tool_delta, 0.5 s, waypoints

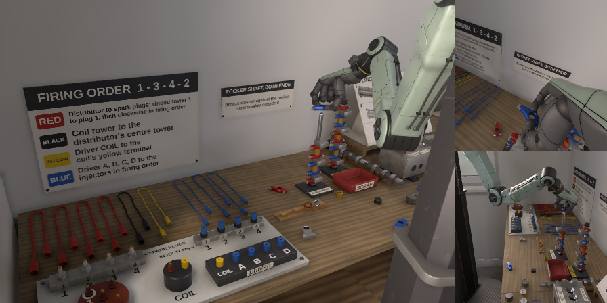R 330 393 1227, -29 94 -18, -53 0 85, 8, tips 22 36 128, 24 73 131, 8 54 75, -14 51 67. Base. Camera 1501, 1 41 91, 100 -2 0

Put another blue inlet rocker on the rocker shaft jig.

R484499545503499491492t500506498i501492496m500500500r500500500 B500500500
